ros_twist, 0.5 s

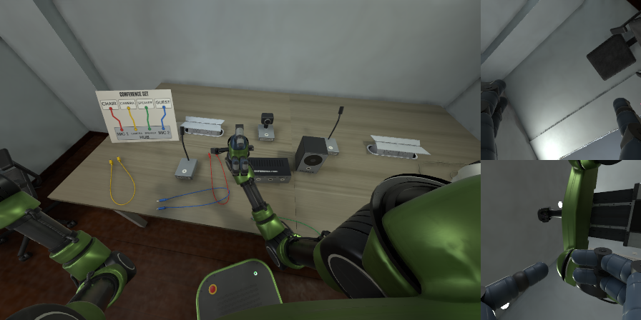R 344 -92 1186, -77 16 62, -59 17 -79, 25, tips 0 -22 128, 12 20 129, -12 20 129. L 570 629 1125, 82 57 4, -39 60 -70, 126, tips 0 75 145, 12 -74 147, -12 -74 147. Base. Camera 106 -20 1476, 60 -18 -78, -28 -96 0

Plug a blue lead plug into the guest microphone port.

right_twist: {linear: {x: 0.130, y: 0.135, z: -0.120}, angular: {x: -0.53, y: 1.29, z: -0.48}}
right_gripper: {position: 0.026}
right_thumb: {thumb_x: 0.000, thumb_y: -0.004, thumb_z: 0.004}
right_index: {index_x: 0.000, index_y: 0.003, index_z: 0.003}
right_middle: {middle_x: 0.000, middle_y: 0.003, middle_z: 0.003}
left_twist: {linear: {x: 0.000, y: 0.000, z: 0.000}, angular: {x: 0.00, y: 0.00, z: 0.00}}
left_gripper: {position: 0.126}
left_thumb: {thumb_x: 0.000, thumb_y: 0.000, thumb_z: 0.000}
left_index: {index_x: 0.000, index_y: 0.000, index_z: 0.000}
left_middle: {middle_x: 0.000, middle_y: 0.000, middle_z: 0.000}
cmd_vel: {linear: {x: 0.000, y: 0.000}, angular: {z: 0.000}}
